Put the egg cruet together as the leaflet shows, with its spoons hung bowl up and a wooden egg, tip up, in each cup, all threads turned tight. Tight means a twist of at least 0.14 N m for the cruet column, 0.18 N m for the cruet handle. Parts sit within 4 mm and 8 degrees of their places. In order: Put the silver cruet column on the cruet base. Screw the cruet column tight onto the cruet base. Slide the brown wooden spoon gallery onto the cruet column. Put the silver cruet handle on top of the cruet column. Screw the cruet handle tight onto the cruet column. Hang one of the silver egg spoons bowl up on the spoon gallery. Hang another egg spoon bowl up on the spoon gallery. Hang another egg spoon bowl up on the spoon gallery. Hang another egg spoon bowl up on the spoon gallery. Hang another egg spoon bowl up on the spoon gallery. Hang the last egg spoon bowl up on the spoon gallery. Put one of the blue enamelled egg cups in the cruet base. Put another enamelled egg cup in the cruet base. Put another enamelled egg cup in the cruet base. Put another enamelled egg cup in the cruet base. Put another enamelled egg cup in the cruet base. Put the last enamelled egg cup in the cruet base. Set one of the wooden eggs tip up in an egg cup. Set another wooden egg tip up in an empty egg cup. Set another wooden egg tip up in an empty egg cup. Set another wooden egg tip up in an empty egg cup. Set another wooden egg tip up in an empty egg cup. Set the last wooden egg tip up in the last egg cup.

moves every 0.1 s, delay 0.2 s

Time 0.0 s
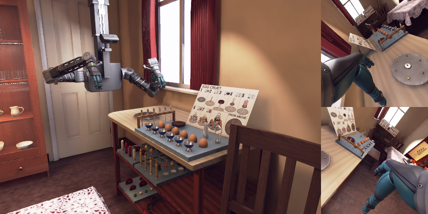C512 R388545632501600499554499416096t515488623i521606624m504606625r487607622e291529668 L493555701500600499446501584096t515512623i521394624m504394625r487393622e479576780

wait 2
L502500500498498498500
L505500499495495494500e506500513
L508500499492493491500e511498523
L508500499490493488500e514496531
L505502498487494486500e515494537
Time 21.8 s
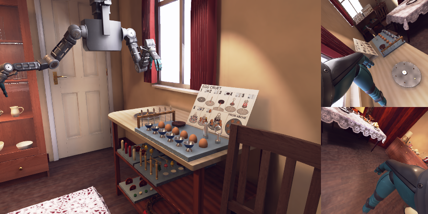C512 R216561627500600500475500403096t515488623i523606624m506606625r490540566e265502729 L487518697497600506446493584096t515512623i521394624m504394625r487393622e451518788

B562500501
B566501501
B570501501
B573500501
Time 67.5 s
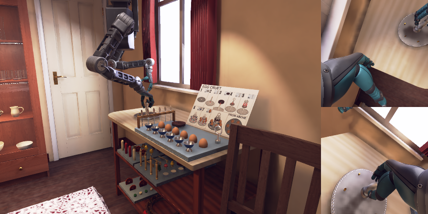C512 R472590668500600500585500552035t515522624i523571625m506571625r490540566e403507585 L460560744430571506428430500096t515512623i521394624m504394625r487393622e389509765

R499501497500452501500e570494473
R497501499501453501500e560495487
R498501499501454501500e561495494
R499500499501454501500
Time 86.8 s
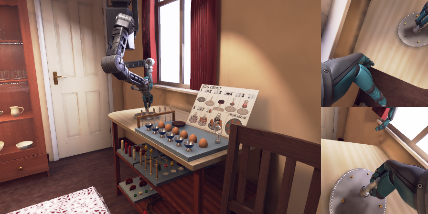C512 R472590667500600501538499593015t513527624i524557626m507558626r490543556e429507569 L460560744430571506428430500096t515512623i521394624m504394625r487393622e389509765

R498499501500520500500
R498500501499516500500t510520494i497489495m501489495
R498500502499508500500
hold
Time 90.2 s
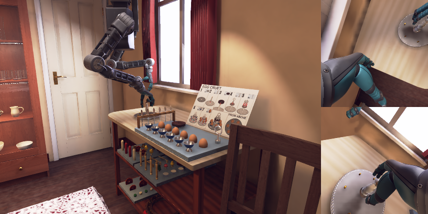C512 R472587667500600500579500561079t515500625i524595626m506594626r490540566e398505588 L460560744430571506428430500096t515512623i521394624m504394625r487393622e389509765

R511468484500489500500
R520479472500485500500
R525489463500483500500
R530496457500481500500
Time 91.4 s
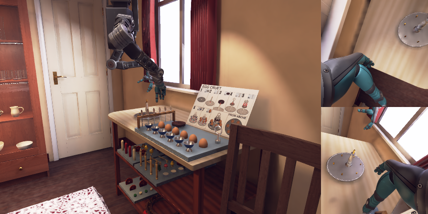C512 R498569627501600500527500596096t515488623i524606624m506606625r490540566e448473543 L460560744430571506428430500096t515512623i521394624m504394625r487393622e389509765

R528500458501481500500
R530500457501481500500
R531500457500481500500
R530504458500481500500
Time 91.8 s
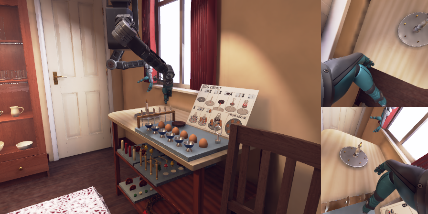C512 R509568609500600500502500600096t515488623i524606624m506606625r490540566e452468542 L460560744430571506428430500096t515512623i521394624m504394625r487393622e389509765

R528510459500481500500
R525521463500481500500
R521534470499481500500
R514543479499481500500
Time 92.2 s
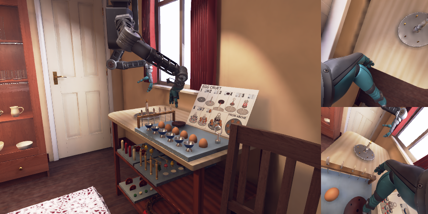C512 R521571591500600501475499597096t515488623i524606624m506606625r490540566e457476546 L460560744430571506428430500096t515512623i521394624m504394625r487393622e389509765

R509544487499483500500
R505537492498487500500
R502526496498493500500
R501515498498497500500
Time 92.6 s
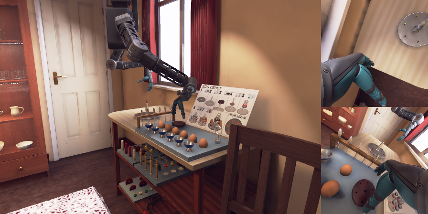C512 R526587583500600502452498587096t515488623i524606624m506606625r490540566e467490557 L460560744430571506428430500096t515512623i521394624m504394625r487393622e389509765

hold
hold
hold
hold
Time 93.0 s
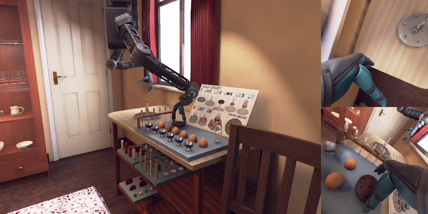C512 R527593582500600500448500585096t515488623i524606624m506606625r490540566e471494562 L460560744430571506428430500096t515512623i521394624m504394625r487393622e389509765

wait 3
R499503500
R499506500
R499510500
R500513500t500509501i500492501m500495500
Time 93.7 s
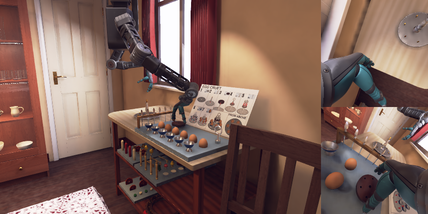C512 R527593582500600500448500585096t515488623i524606624m506606625r490540566e471494562 L460560744430571506428430500096t515512623i521394624m504394625r487393622e389509765

R500512500
R500508500t500508501i500493501m500495500
Rt500500501i500495500m500495500
R500501500t500499500i500495500m500495500
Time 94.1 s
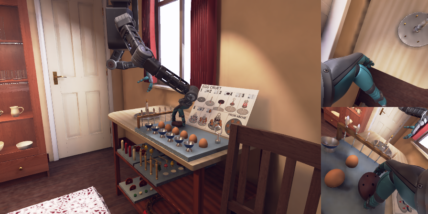C512 R527598582500600500448500585091t515495624i523599625m506602625r490540566e472497565 L460560744430571506428430500096t515512623i521394624m504394625r487393622e389509765

Ri500501500m500495500
Rt500499500m500495500
Ri500502500m500495500
Rt500502500i500499500m501500500
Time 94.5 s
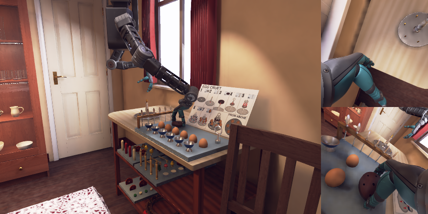C512 R527598582500600500448500585087t515495624i524597625m506596625r490540566e473497566 L460560744430571506428430500096t515512623i521394624m504394625r487393622e389509765

Rt500513502i500494501m500497500r500500499
Rt501522502i500490501m500492500r500500497
R500499500t501525501i499488501m500487499
R500493500t501523501m500486499r500500497
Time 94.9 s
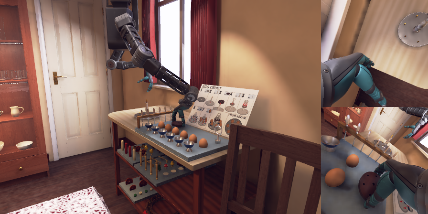C512 R527598582500600500448500585084t515496625i524596626m506595625r490540566e473497566 L460560744430571506428430500096t515512623i521394624m504394625r487393622e389509765

R500485501i499488501r500500497
R499471503t500522501r500500497
R497459506501499500500r500500497
R493451513
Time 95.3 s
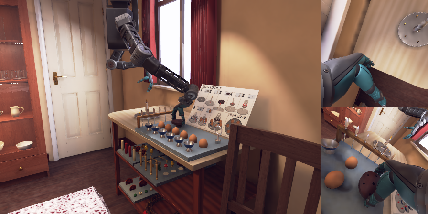C512 R527596582500600500448500585081t515498625i524595626m506594625r490540562e471496564 L460560744430571506428430500096t515512623i521394624m504394625r487393622e389509765

R489451521501499500500r500501497
R484458531500499500500
R480468539
R476481547501499501500r500501499e494491493
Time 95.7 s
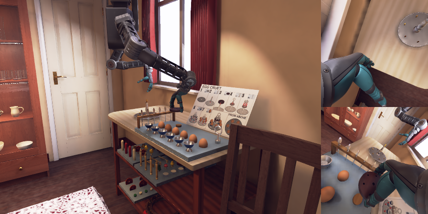C512 R524577587500600500447500585081t515498625i524595626m506594625r490540558e464486553 L460560744430571506428430500096t515512623i521394624m504394625r487393622e389509765

R474491550e497498498
R474496551501499500500
R473497552501499500500t499522501r500501499
R473497552
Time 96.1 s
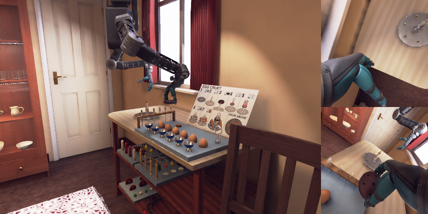C512 R515568606500600500445500584081t515498625i524595626m506594625r490542557e461482550 L460560744430571506428430500096t515512623i521394624m504394625r487393622e389509765

R473497552500499500500
R474497552500498500500
R474497552
R473497552501499500500
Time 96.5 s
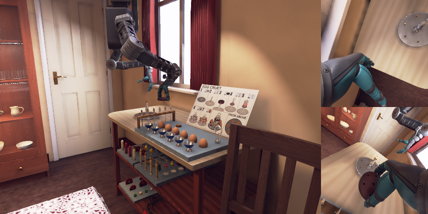C512 R503567630500600499444501583081t515498625i524595626m506594625r490543556e461487552 L460560744430571506428430500096t515512623i521394624m504394625r487393622e389509765

R473497551501499500500
R473497551
R474498550500499500500
R476503546
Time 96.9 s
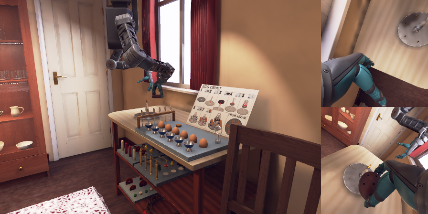C512 R492566652500600500443500582081t514498625i524595626m506594625r490543556e462496560 L460560744430571506428430500096t515512623i521394624m504394625r487393622e389509765

R481509538501499500500
R487512524t501521501
R493512512
R498509504
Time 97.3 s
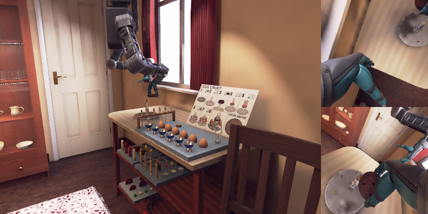C512 R484567669500600500442500581081t514498625i524595626m506594625r490543556e463506571 L460560744430571506428430500096t515512623i521394624m504394625r487393622e389509765

hold
R500500500
hold
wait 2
R496500498
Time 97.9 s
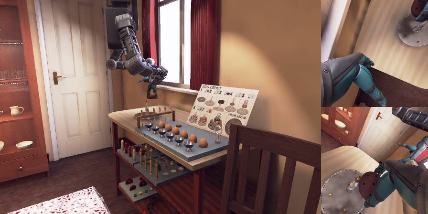C512 R483571672500600501441500581081t515498625i524595626m506594625r490543556e463508574 L460560744430571506428430500096t515512623i521394624m504394625r487393622e389509765

R491500495500499500500
R485499492
R483499491500499500500
R483500491
R485501493500498501500
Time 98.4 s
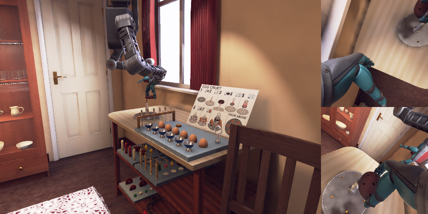C512 R479571670500600501441500581081t515498625i524595626m506594625r490543556e461508572 L460560744430571506428430500096t515512623i521394624m504394625r487393622e389509765

R489501495
R493502497
R496503498
R499504499
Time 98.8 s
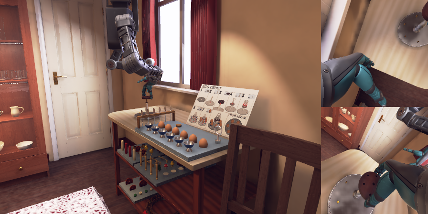C512 R473571667500600501439499579081t515498625i524595626m506594625r490543556e458506569 L460560744430571506428430500096t515512623i521394624m504394625r487393622e389509765

R500507500
R500508500
R500505500
hold
